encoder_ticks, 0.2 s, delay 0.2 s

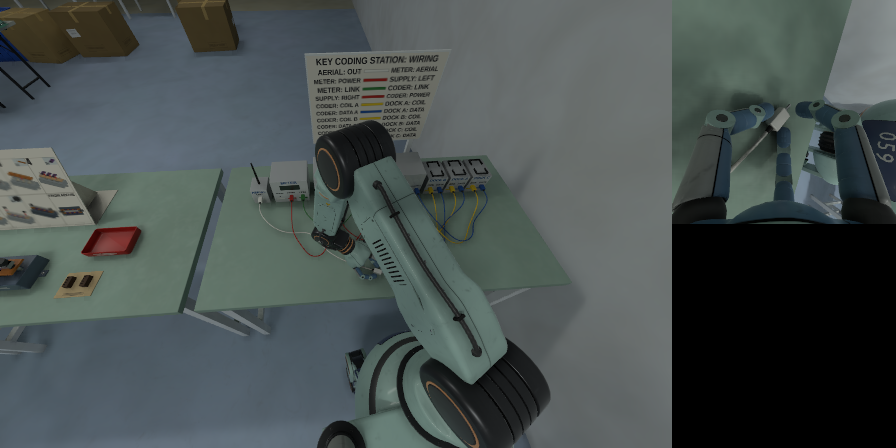R joints -20 56 109 143 -56 55, 309 -7 21, -36 -64 -67, -92 14 36, 30, tips 0 -22 146, 20 12 146, -20 11 146. Torso joints 307. Base. Head -11 56. Camera 39 196 767, 54 -11 -83, -19 -98 0
1823,2682,3292,3670,1407,2669,30,0,-22,146,20,12,146,-20,11,146,307,0,0,2048,1920,2689

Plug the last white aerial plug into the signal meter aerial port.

1822,2685,3291,3670,1409,2670,20,0,-17,144,13,8,143,-13,8,143,307,0,0,2048,1920,2689
